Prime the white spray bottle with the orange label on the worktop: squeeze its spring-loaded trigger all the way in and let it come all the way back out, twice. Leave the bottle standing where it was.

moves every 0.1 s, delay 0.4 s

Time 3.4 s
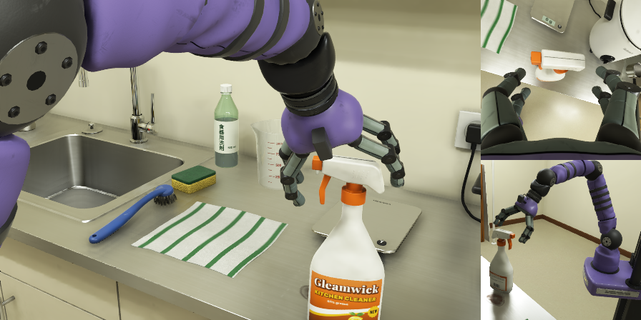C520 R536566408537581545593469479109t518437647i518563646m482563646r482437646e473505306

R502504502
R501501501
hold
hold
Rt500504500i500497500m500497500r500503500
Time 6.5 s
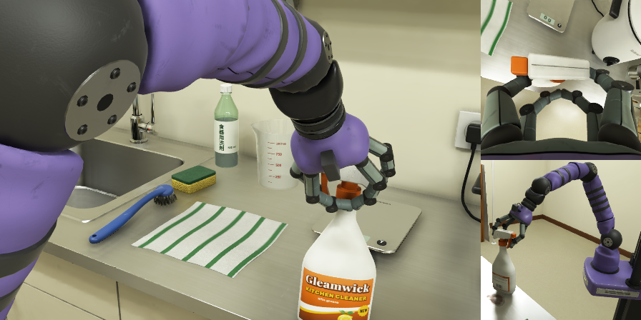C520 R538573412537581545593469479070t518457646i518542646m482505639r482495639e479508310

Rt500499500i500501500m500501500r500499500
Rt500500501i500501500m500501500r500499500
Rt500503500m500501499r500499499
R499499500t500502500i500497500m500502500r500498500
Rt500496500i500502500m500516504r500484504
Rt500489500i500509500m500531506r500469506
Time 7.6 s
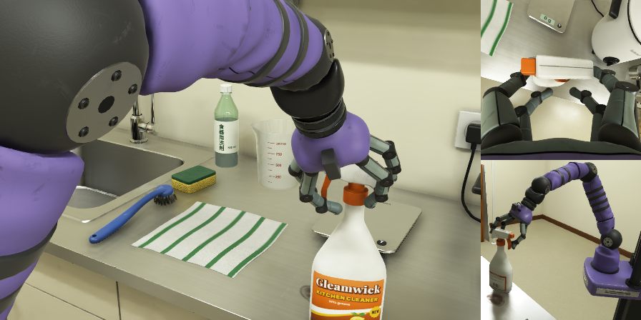C520 R538572412537581545593469479098t519442647i518556647m482529645r482471645e479508310

Rt500519500i500490500m500489500r500512500
Rt500514500i500488500m500489500r500512500
Ri500488500m500489500r500511500
Rt500491500i500488500m500488500r500512500
Ri500501500m500488500r500512500
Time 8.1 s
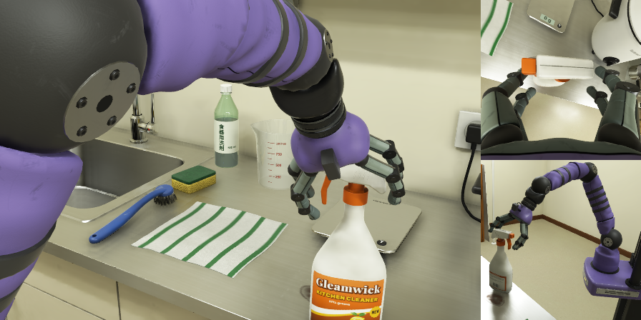C520 R538572411537581545593469479099t519446647i518560647m482550647r482450647e479508310

Rm500488500r500512500
Rt500511500i500489500m500492498r500508498
Rt500527498i500465496m500476492r500523492
Rt500538493i500448487m500463482r500536482
Rt500537491i500446484m500466482r500534482
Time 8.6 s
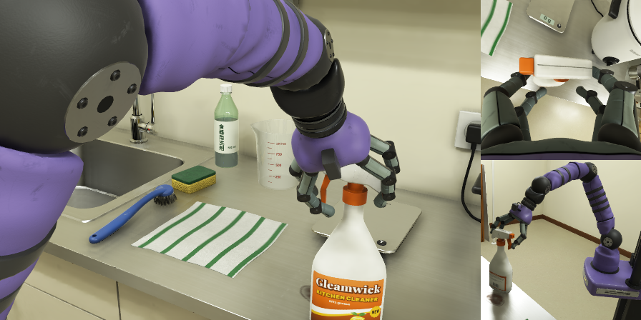C520 R539572411537581545593469479091t519445647i518552647m482533647r482468647e479508310

Rt500541488i500444480m500476487r500524487
Rt500541488m500479490r500521490
hold
Rm500478488r500522488
hold
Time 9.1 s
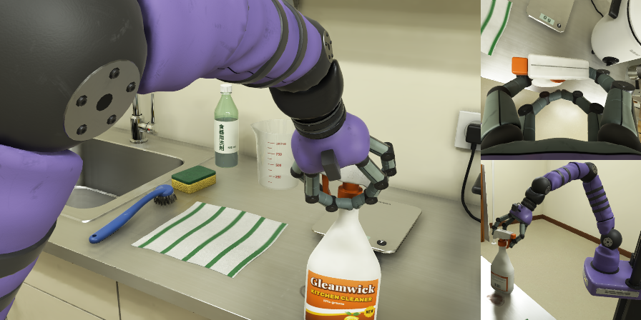C520 R538573412538581545593468479071t518456646i518543646m482505637r482495637e478508310

hold
Rt500521497i500471495m500488494r500512494
Rt500501500i500500501m500499500r500501500
Rt500499500i500501500m500501500r500499500
Rt500499500i500500499
Rt500502500i500496499m500501499r500499499
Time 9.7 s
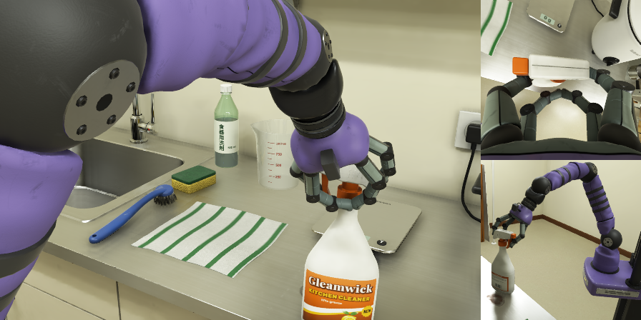C520 R538572412537581545593469479070t518457646i518543646m482505640r482495640e479508310

Rt500501500i500497500m500502499r500498499
Rt500495500i500502500m500516503r500484503
Rt500489500i500508501m500530506r500469506
Rt500483500i500515501m500540506r500459506
Rt500487500i500516500m500536503r500464503
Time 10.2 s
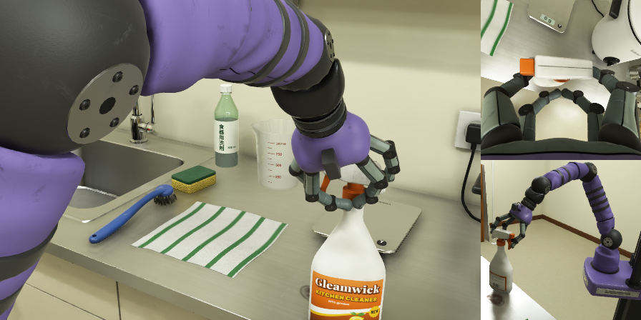C520 R538572412537581545593469479084t518451646i518551646m482508640r482493640e479508310

Ri500507500m500523500r500477500
Rt501500500i500499500m500512499r500489499
Rt501503500i500496500r500495499
Rt500505500i500495500
R499497498t500498500i500502500m500506500r500494500
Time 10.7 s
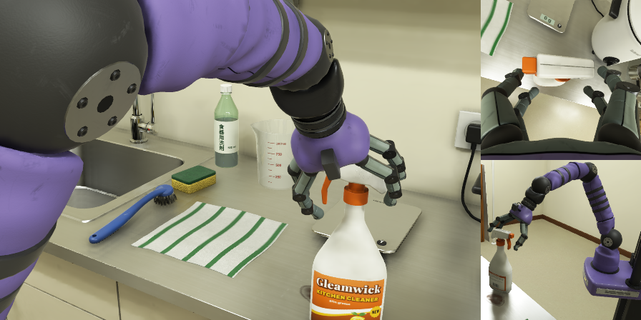C520 R538572412537581545593469479118t518434646i518567647m482552648r482448647e479508310

R497493496t500491500i500509500m500511500r500489500
R493487493t500490500i500511500m500514500r500486500
R490482490m500509500e485493492
R489478488e487495488
R488474487e492499482
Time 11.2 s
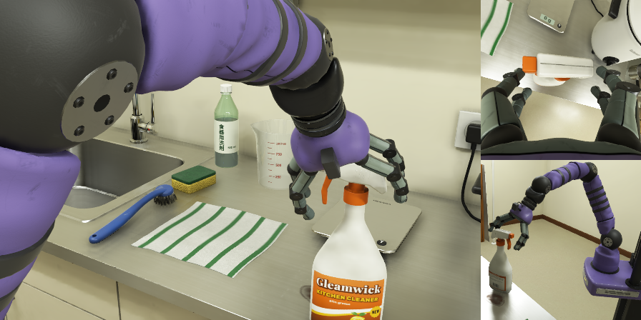C520 R538571411537581545593469479115t518435647i518565647m482562647r482438646e478508309

R489473485
R488472484
R488475487
R491482490
R495489494
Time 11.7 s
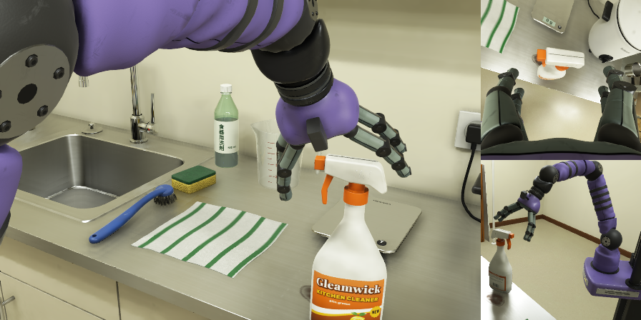C520 R533560405537581545593469479126t519426646i518574647m482574647r482426646e473506303

R498495498
hold
hold
hold
hold
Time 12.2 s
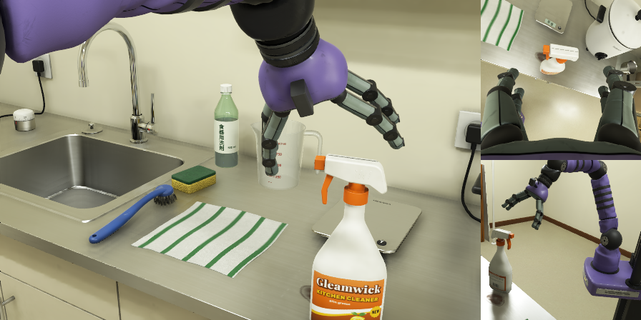C520 R528550399537581545593469479126t519426646i518574647m482574647r482426646e468505297

R500501500
hold
hold
hold
hold
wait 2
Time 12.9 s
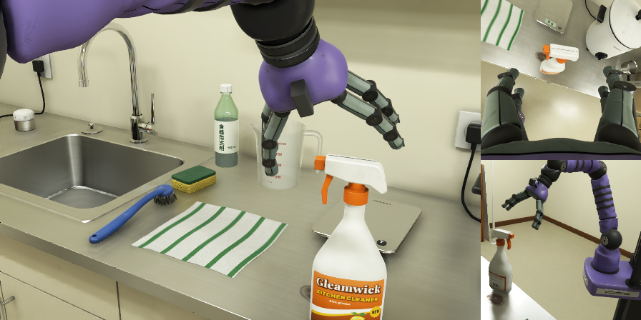C520 R528550399537581545593469479126t519426646i518574647m482574647r482426646e468505297

hold
hold
hold
hold
hold
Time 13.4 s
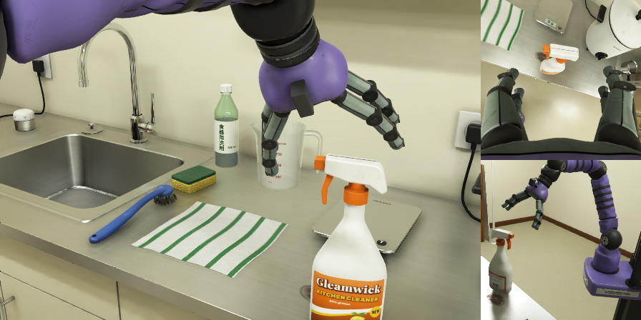C520 R528550399537581545593469479126t519426646i518574647m482574647r482426646e468505297

hold
hold
hold
hold
hold
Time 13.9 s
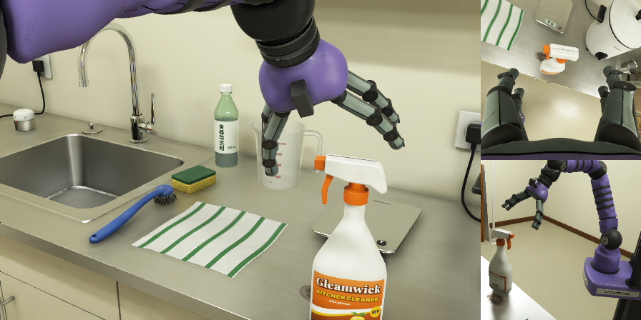C520 R528550399537581545593469479126t519426646i518574647m482574647r482426646e468505297

done
